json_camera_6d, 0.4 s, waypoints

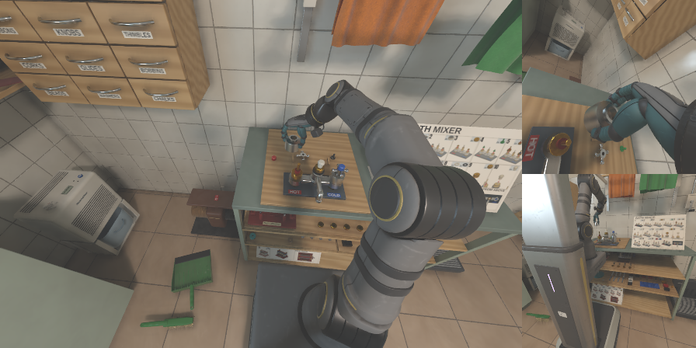R 107 -109 643, 0 64 77, -76 -50 41, 45, tips 13 10 104, 18 67 105, 3 67 105. Base. Camera 1406, 0 -63 -77
{"arm": {"position": [0.107, -0.109, 0.643], "rotation": [-0.645, 0.590, -0.485, -0.764, -0.496, 0.412], "gripper": 0.045, "thumb": [0.013, 0.010, 0.104], "index": [0.018, 0.067, 0.105], "middle": [0.003, 0.067, 0.105]}, "base": [0.000, 0.000, 0.000]}

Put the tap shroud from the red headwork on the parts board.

{"arm": {"position": [0.068, -0.085, 0.738], "rotation": [-0.610, 0.614, -0.501, -0.793, -0.469, 0.390], "gripper": 0.031, "thumb": [0.014, 0.026, 0.102], "index": [0.017, 0.056, 0.104], "middle": [0.003, 0.063, 0.104]}, "base": [0.000, 0.000, 0.000]}
